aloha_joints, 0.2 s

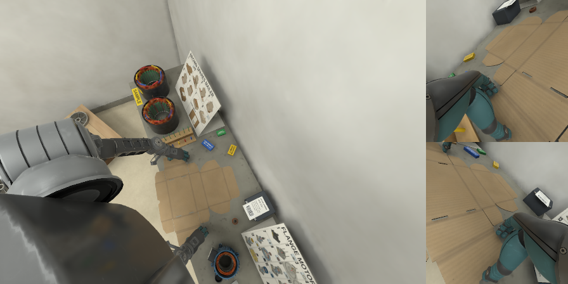R joints -26 3 -53 59 -75 -39 99, 52 5 20, -10 -2 -99, 98 15 -10, 81, tips 15 -1 125, 21 94 125, 4 95 125, -12 95 122. L joints -22 35 -19 59 115 -22 -106, 189 404 19, -8 5 -100, -82 57 10, 81, tips 15 0 124, 21 -94 125, 4 -96 125, -12 -95 122. Torso joints 742. Base. Head 55 69. Camera 192 46 1060, 21 30 -93, 82 -57 0
[-0.389, 0.608, -0.336, 1.031, 2.004, -0.379, -1.844, 0.84, 0.015, 0.000, 0.124, 0.021, -0.094, 0.125, 0.004, -0.096, 0.125, -0.012, -0.095, 0.122, -0.460, 0.050, -0.923, 1.036, -1.309, -0.678, 1.720, 0.84, 0.015, -0.001, 0.125, 0.021, 0.094, 0.125, 0.004, 0.095, 0.125, -0.012, 0.095, 0.122, 0.742, 0.000, 0.000, 0.000, 0.959, 1.199]

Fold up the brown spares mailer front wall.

[-0.488, 0.570, -0.232, 1.034, 2.076, -0.398, -1.964, 0.83, 0.015, 0.000, 0.124, 0.021, -0.094, 0.125, 0.004, -0.095, 0.125, -0.012, -0.095, 0.122, -0.463, 0.049, -0.929, 1.025, -1.312, -0.676, 1.724, 0.83, 0.015, -0.001, 0.124, 0.021, 0.094, 0.125, 0.004, 0.092, 0.125, -0.012, 0.095, 0.122, 0.742, 0.000, 0.000, 0.000, 0.958, 1.199]
